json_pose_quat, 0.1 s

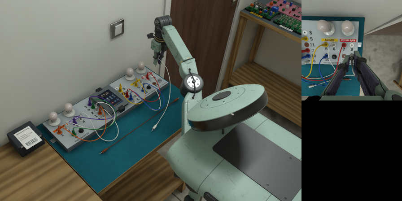R 783 -385 1013, 9 1 -100, 2 -100 -1, 11. Base. Camera -166 676 2112, 48 -52 -70, -70 -71 5
{"arm": {"position": [0.783, -0.385, 1.013], "rotation": [0.004, -0.999, -0.009, -0.048], "gripper": 0.011}, "base": [0.000, 0.000, 0.000]}

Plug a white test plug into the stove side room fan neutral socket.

{"arm": {"position": [0.803, -0.383, 0.977], "rotation": [0.001, -1.000, -0.005, -0.022], "gripper": 0.002}}
